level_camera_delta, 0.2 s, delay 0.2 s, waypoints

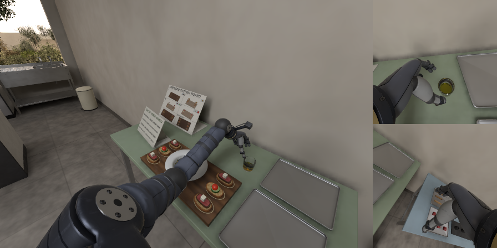R 514 307 -9, 0 100 0, 78 0 63, 96, tips 15 -12 123, 21 106 124, 4 106 125, -13 107 122, -28 104 102. L 308 500 588, 42 87 -25, -51 0 -86, 82, tips 15 2 124, 24 -96 125, 7 -96 125, -10 -40 66, -21 -40 59. Base. Camera 620, 0 51 86, 100 0 0

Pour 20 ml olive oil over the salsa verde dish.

R500500500t500500500 L491462506500500500499t500501500i500499500m500500500r500500500l500500500 B500500500
